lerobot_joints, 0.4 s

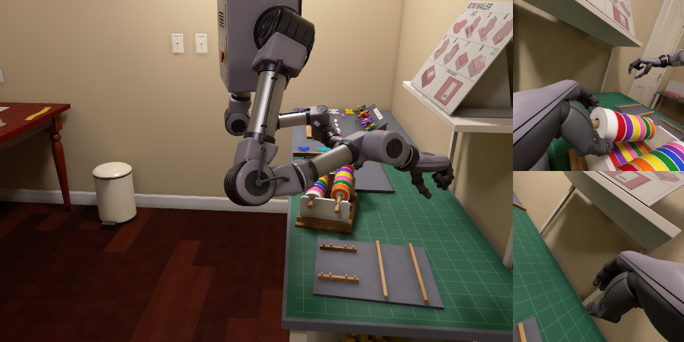R joints -27 27 134 13 -42 6, 410 -310 217, 42 0 -91, 88 25 41, 30, tips 15 24 124, 22 69 125, 5 69 126, -11 40 66, -27 38 59. L joints -14 13 111 82 -72 -21, 332 92 129, -28 -78 -55, -84 48 -25, 55, tips 14 -11 124, 24 -82 125, 5 -82 126, -12 -43 56, -28 -40 51. Torso joints 521. Base. Camera -200 -1217 670, 16 91 -38, 99 -17 0
{"right_j1.pos": -27.1, "right_j2.pos": 27.4, "right_j3.pos": 134.1, "right_j4.pos": 12.9, "right_j5.pos": -42.3, "right_j6.pos": 6.2, "right_grip.pos": 31, "right_thumb_x.pos": 14.7, "right_thumb_y.pos": 24.5, "right_thumb_z.pos": 124.0, "right_index_x.pos": 22.5, "right_index_y.pos": 69.3, "right_index_z.pos": 125.4, "right_middle_x.pos": 5.0, "right_middle_y.pos": 68.9, "right_middle_z.pos": 125.7, "right_ring_x.pos": -11.3, "right_ring_y.pos": 40.2, "right_ring_z.pos": 65.6, "right_little_x.pos": -27.1, "right_little_y.pos": 37.7, "right_little_z.pos": 59.3, "left_j1.pos": -13.9, "left_j2.pos": 12.5, "left_j3.pos": 111.1, "left_j4.pos": 81.9, "left_j5.pos": -71.8, "left_j6.pos": -20.7, "left_grip.pos": 58, "left_thumb_x.pos": 14.3, "left_thumb_y.pos": -11.3, "left_thumb_z.pos": 124.4, "left_index_x.pos": 23.6, "left_index_y.pos": -81.6, "left_index_z.pos": 125.3, "left_middle_x.pos": 5.0, "left_middle_y.pos": -81.7, "left_middle_z.pos": 125.5, "left_ring_x.pos": -11.8, "left_ring_y.pos": -42.6, "left_ring_z.pos": 55.6, "left_little_x.pos": -27.7, "left_little_y.pos": -40.1, "left_little_z.pos": 51.0, "t1.pos": 521.4, "forward.pos": 0.0, "left.pos": 0.0, "turn_left.pos": 0.0}

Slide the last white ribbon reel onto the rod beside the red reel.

{"right_j1.pos": -27.2, "right_j2.pos": 27.6, "right_j3.pos": 134.1, "right_j4.pos": 12.9, "right_j5.pos": -42.2, "right_j6.pos": 6.5, "right_grip.pos": 31, "right_thumb_x.pos": 14.8, "right_thumb_y.pos": 24.1, "right_thumb_z.pos": 124.8, "right_index_x.pos": 22.9, "right_index_y.pos": 68.9, "right_index_z.pos": 125.4, "right_middle_x.pos": 5.0, "right_middle_y.pos": 68.9, "right_middle_z.pos": 125.6, "right_ring_x.pos": -11.5, "right_ring_y.pos": 40.3, "right_ring_z.pos": 65.0, "right_little_x.pos": -27.3, "right_little_y.pos": 37.7, "right_little_z.pos": 59.4, "left_j1.pos": -10.6, "left_j2.pos": 21.3, "left_j3.pos": 109.0, "left_j4.pos": 86.5, "left_j5.pos": -69.5, "left_j6.pos": -21.6, "left_grip.pos": 77, "left_thumb_x.pos": 15.3, "left_thumb_y.pos": -1.9, "left_thumb_z.pos": 124.4, "left_index_x.pos": 24.7, "left_index_y.pos": -90.1, "left_index_z.pos": 125.3, "left_middle_x.pos": 5.0, "left_middle_y.pos": -90.3, "left_middle_z.pos": 125.5, "left_ring_x.pos": -11.8, "left_ring_y.pos": -41.1, "left_ring_z.pos": 60.7, "left_little_x.pos": -27.7, "left_little_y.pos": -39.1, "left_little_z.pos": 55.0, "t1.pos": 521.4, "forward.pos": 0.0, "left.pos": -0.1, "turn_left.pos": 0.0}
